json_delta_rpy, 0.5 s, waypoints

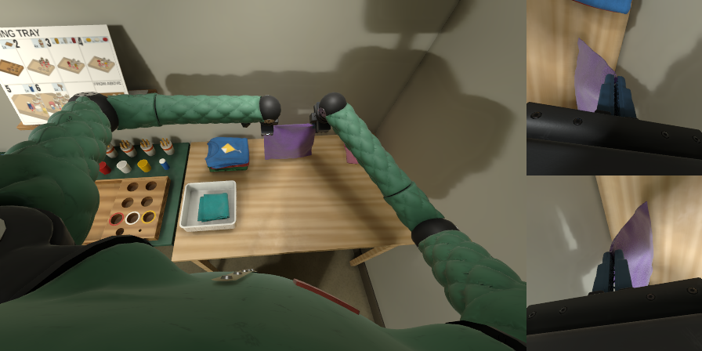R 844 -49 1049, 48 14 -87, -83 -26 -50, 4. L 781 160 1048, 48 14 -87, 83 25 50, 4. Base. Camera 136 18 1678, 53 13 -84, 23 -97 0

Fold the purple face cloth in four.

{"right": {"position": {"x": -47.4, "y": -22.4, "z": -43.1}, "rotation": {"roll": -0.5, "pitch": 1.8, "yaw": -0.2}, "grip": 0.01}, "left": {"position": {"x": -47.4, "y": -22.8, "z": -42.5}, "rotation": {"roll": -0.4, "pitch": 1.5, "yaw": -0.1}, "grip": 0.01}}
